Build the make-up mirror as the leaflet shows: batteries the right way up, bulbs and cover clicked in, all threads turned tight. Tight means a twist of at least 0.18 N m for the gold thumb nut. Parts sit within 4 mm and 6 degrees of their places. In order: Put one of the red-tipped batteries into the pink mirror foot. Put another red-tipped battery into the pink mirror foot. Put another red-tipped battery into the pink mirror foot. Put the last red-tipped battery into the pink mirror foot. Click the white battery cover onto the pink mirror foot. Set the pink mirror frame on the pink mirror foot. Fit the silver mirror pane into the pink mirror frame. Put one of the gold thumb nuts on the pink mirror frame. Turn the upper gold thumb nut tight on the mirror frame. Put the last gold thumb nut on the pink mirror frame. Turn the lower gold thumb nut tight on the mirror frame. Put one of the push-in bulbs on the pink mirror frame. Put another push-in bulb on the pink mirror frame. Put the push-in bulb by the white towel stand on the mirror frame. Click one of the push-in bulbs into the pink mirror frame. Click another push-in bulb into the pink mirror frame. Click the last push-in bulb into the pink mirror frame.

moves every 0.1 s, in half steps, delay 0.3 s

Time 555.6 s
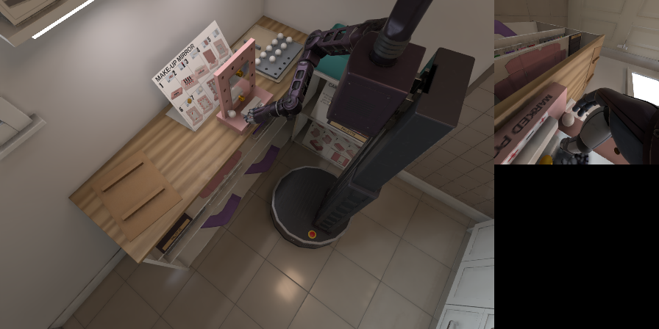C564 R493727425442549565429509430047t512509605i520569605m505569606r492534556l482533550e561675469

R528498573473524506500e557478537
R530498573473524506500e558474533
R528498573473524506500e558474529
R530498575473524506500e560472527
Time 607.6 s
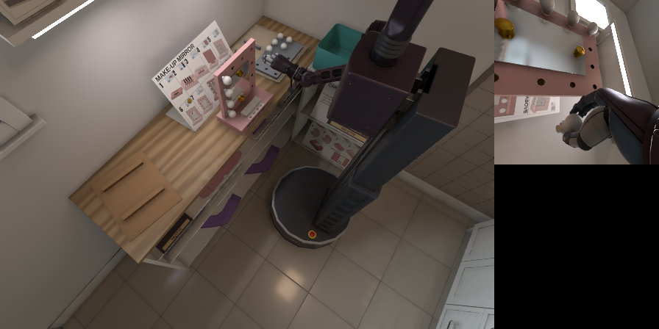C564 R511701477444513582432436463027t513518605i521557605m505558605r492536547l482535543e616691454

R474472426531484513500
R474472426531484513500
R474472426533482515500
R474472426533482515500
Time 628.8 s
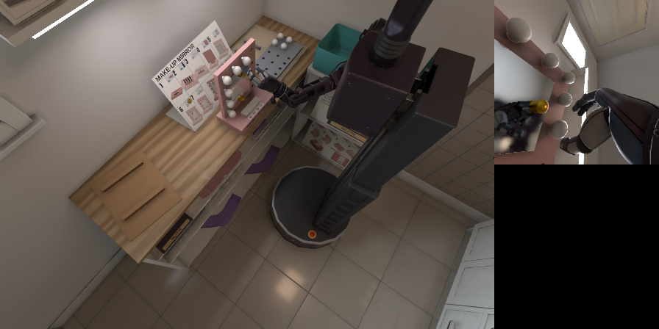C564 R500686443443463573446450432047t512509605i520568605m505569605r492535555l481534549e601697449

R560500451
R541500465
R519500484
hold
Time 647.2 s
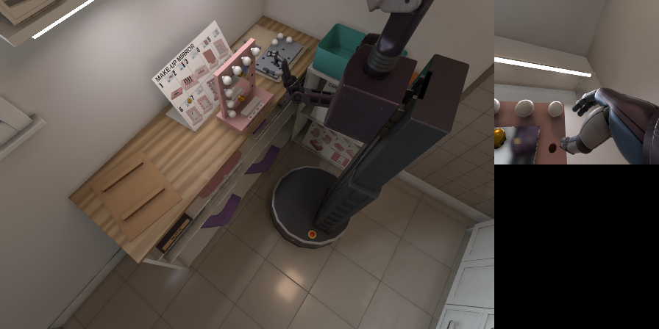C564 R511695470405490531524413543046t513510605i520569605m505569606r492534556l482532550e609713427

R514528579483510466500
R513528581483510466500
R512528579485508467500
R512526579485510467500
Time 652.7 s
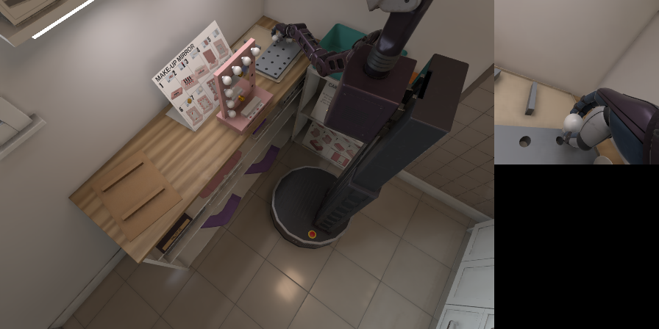C564 R526733555471593524464466587027t513519604i520558605m505559605r492535548l482534543e575697464

R494464427529484514500
R494476421531482515500
R492482421531482515500
R492484421531484515500
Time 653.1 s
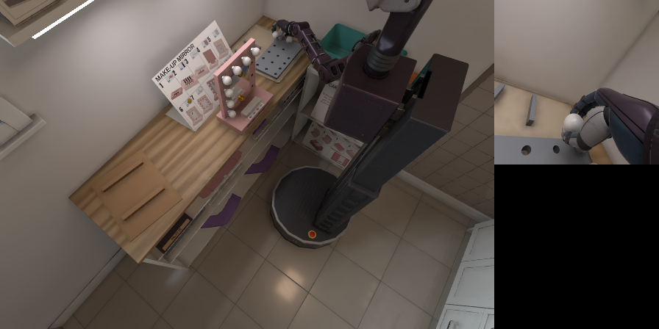C564 R525722545463586535461451578027t513519604i520558605m505559605r492535548l482534543e582705454

R492484423531484517500
R492484423533482517500
R494484423533482515500
R494484425531482515500
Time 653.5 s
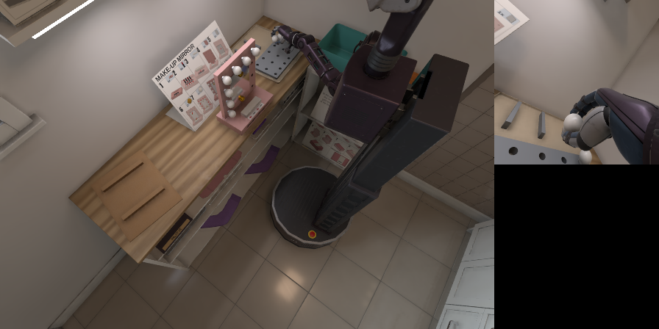C564 R523718531452574546459434563027t513519604i520558605m505559605r492535548l482534543e593712441

R492484423531482515500
R492486425531482515500
R492486425533482515500
R492484425531482515500
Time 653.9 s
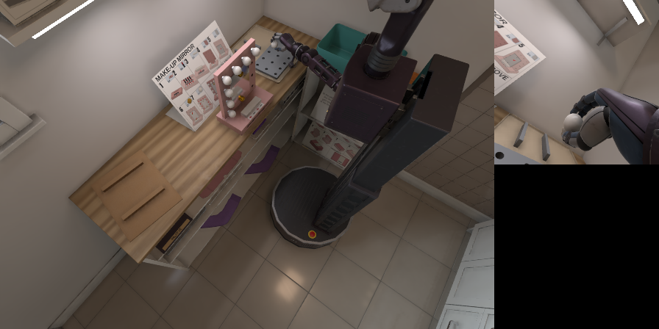C564 R522714516438557555460418540027t513519604i520558605m505559605r492535548l482534543e607711436

R492484425531482515500
R492484427531482515500
R492486427531482515500
R492486427533482515500
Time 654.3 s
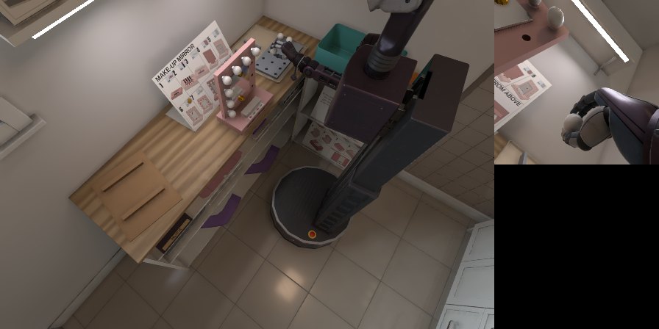C564 R520710500426537557466407515027t513519604i520558605m505559605r492535548l482534543e616709436

R492486427533482515500
R490486427533482515500
R490484427533482515500e499496514
R490482429533482515500e497496516
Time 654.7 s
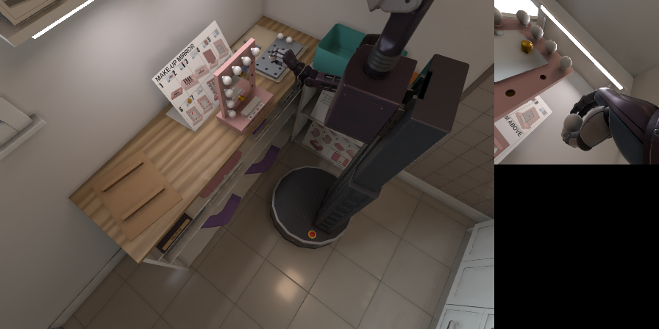C564 R518706485417516553476404490027t513519604i520558605m505559605r492535548l482534543e619707437

R490484429531482515500e493498513
R487486433531484515500e487500513
R476486446531484513500
R463486465527486510500
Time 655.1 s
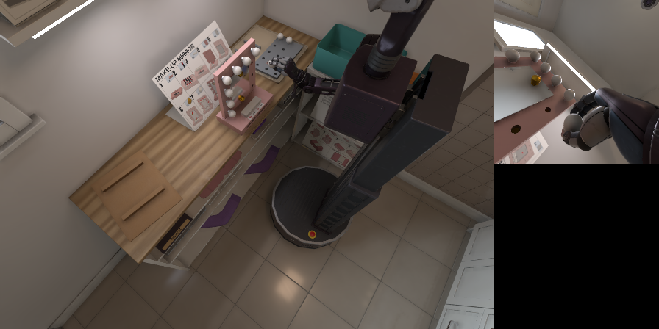C564 R517702469410495544488407465027t513519604i520558605m505559605r492535548l482534543e619707439

R452492496515490507500
R450496520
R460500525
R474500518
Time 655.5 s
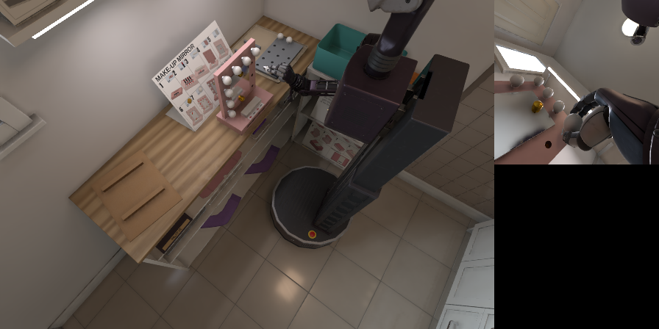C564 R511698459407479532501415447027t513519604i520558605m505559605r492535548l482534543e611708443

R487498509
hold
hold
hold
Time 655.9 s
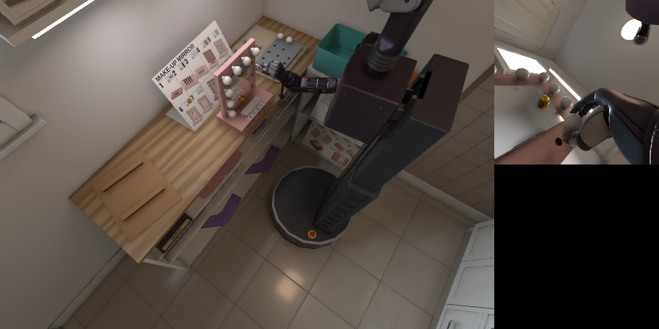C564 R504698464407478530502415447027t513519604i520558605m505559605r492535548l482534543e605708446

hold
R498502498
hold
R498502498
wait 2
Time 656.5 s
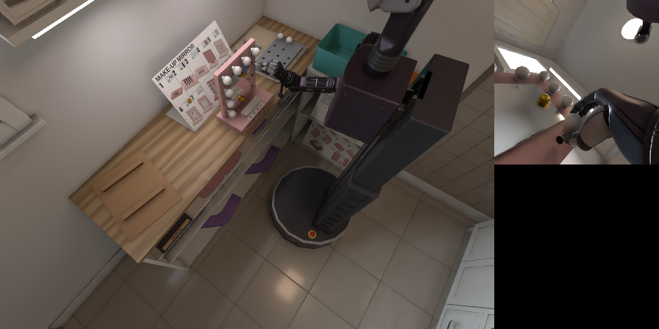C564 R503698464407479530502415447027t513519604i520558605m505559605r492535548l482534543e604708446

hold
R492500503500502500500
R483500509500504500500
R481500510
R483500509
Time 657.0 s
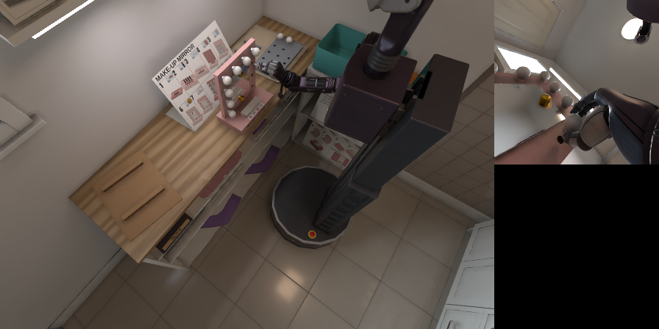C564 R503699464407479531502415447027t513519604i520558605m505559605r492535548l482534543e604708446

R490500505
hold
hold
hold
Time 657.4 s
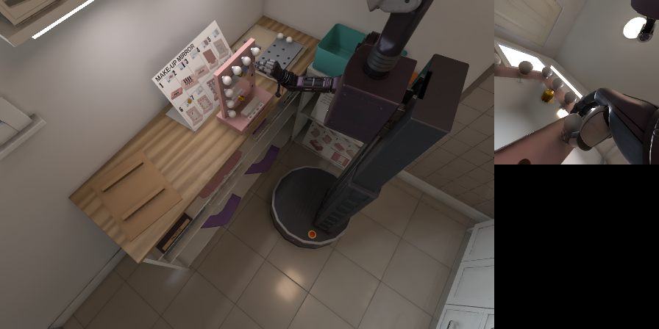C564 R500699467408479532501415447027t513519604i520558605m505559605r492535548l482534543e600709447

Rt502520495m500490497r500501500l500501500
R496500502t501510498i499495499m500495499
R494500503t500499500i500501500m500501500r500499500l500499500
Rt500498500i500502500m500502500r500499500l500499500
Rt500496500i500504500m500504500
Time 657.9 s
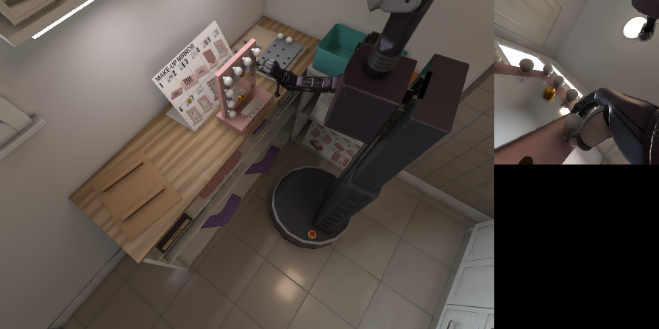C564 R500699467408479532501415447027t513519604i520558605m505559605r492535548l482535543e600709447

Rt500492500i500509500m500509500r500500502l500500501
Rr500500503l500499503
Rt500496500i500505500m500504500r500499503
Rr500500505l501499504
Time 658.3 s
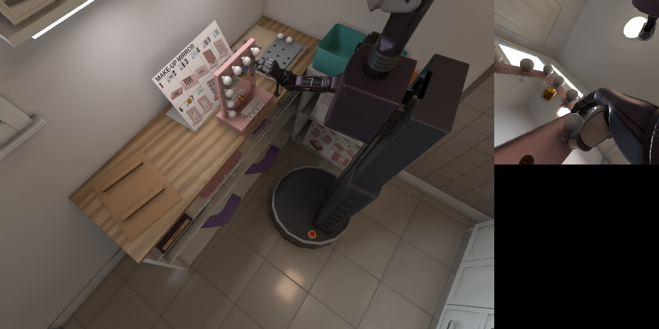C564 R499699467408479532501415447038t513514605i520564605m505564606r492534548l482534543e600709447

R502500496l501500503
R517502491l501500503
R533506487r500500502
R552512480
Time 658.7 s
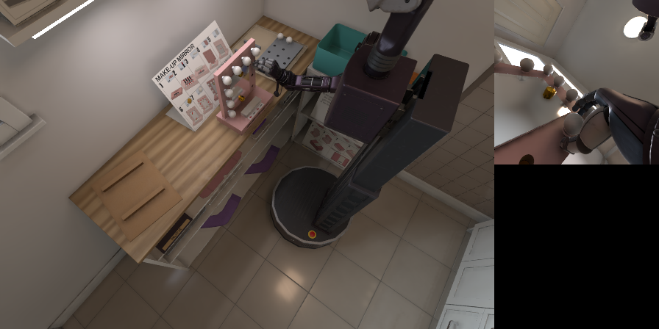C564 R499699467408479532501415447046t513510604i520569605m505569606r492534554l482533548e600709447

R562512473l500500501
R563508463502500500500
R558502459
R543500465
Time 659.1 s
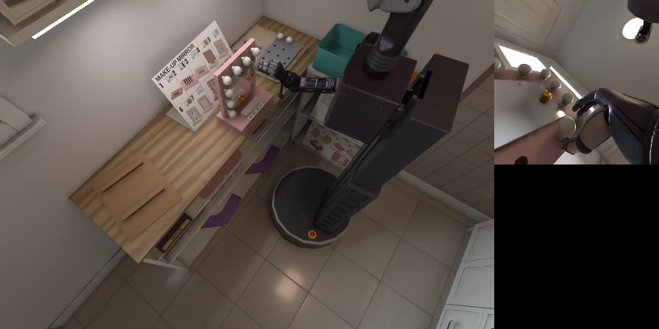C564 R507701464408479532501415447046t513510605i520569605m505569606r492534555l483533550e609708444

R530500474
hold
R502500494
hold
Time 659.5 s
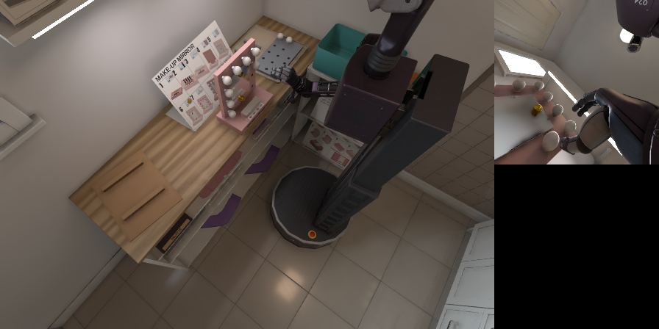C564 R519701457408479532501416446046t513510605i520569605m505569606r492534556l482533550e619706440

hold
B500499505
B502495519
B504490537
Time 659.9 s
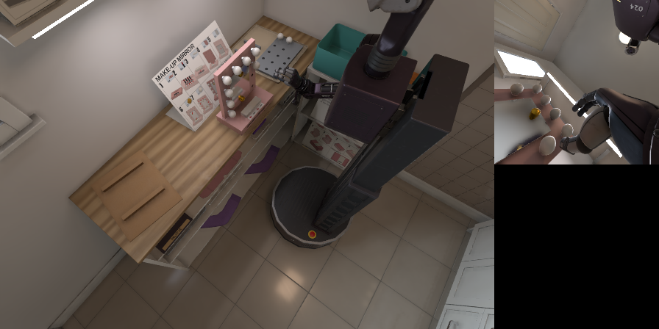C564 R520701456408479532501416446046t513510605i520569605m505569606r492534556l482533550e620706439

B505486549
B506485552
B505487545
B503492529
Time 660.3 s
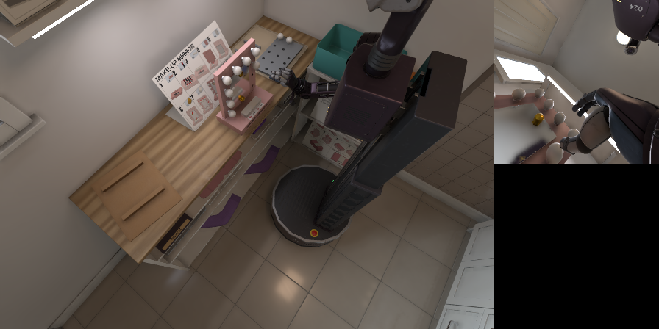C564 R513701453405479523506416447046t513510605i520569605m505569606r492534556l482533550e614706446

hold
hold
hold
hold
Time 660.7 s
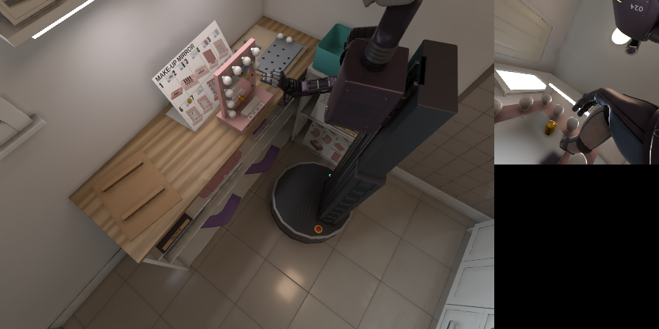C564 R506701450403479514511416447046t513510605i520569605m505569606r492534556l482533550e607706453

hold
hold
hold
R506504519491506493500
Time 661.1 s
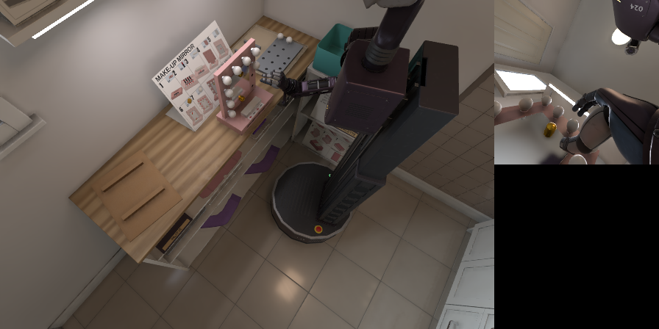C564 R506701450403479514511416447046t513510605i520569605m505569606r492534556l482533550e607706452

R517508542481510486500
R521512556475514482500
R523512562472516480500
R523514564470516479500
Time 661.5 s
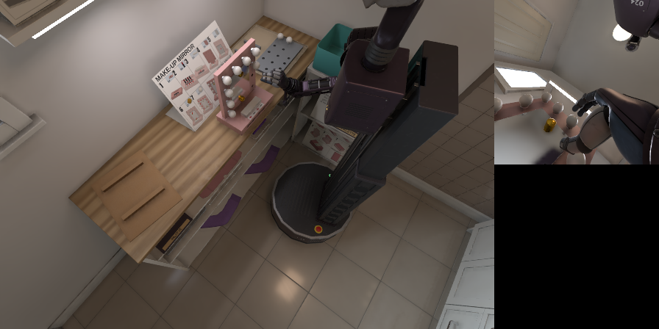C564 R508702455403484519505412453046t513510605i520569605m505569606r492534556l482533550e610705452

R525512564472516480500
R525512566472518480500
R523512566472518480500
R523512566470518479500
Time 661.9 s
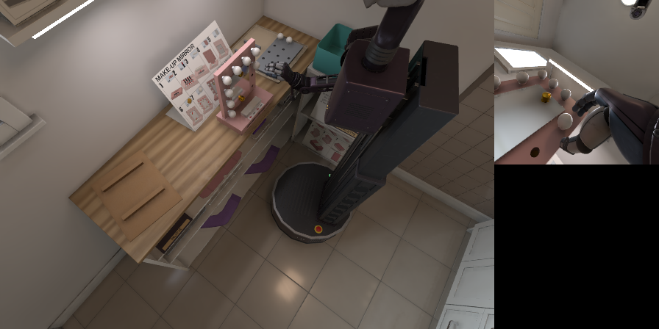C564 R513706469405504531487405473046t513510605i520569605m505569606r492534556l482533550e618702451

R523514566470518479500
R523514564472518480500
R521512566472518480500
R521512566472516480500
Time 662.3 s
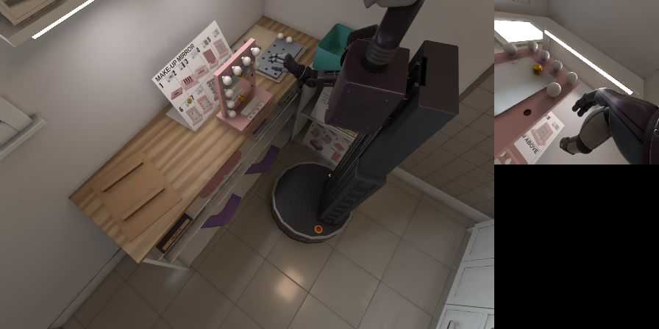C564 R518709484412526539470405497046t513510605i520569605m505569606r492534556l482533550e624699449

R520512568472516480500
R522512568470518479500
R520512568470518479500
R520514568472518478500
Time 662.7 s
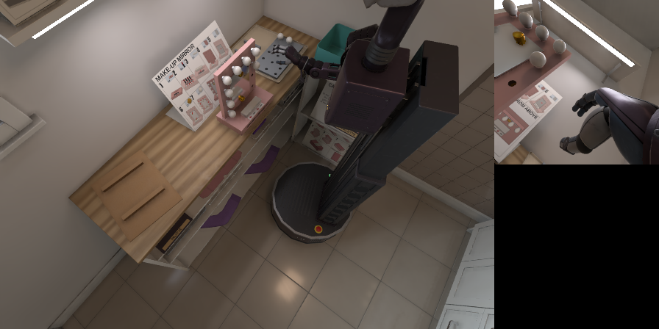C564 R524713500423550541456413524046t513510605i520569605m505569606r492534556l482533550e626699448

R520514568472518478500
R522512568472518478500
R522512568472516480500
R520514568470516479500e456512528
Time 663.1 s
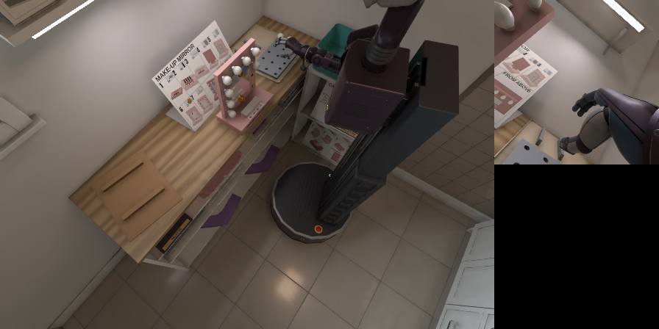C564 R529716513436567537449426545046t513510605i520569605m505569606r492534556l482533550e621702446

R520514570470518477500e455506538
R520514570472518478500e462494551
R520514570472516478500e467482561
R520512568472516478500e469474566
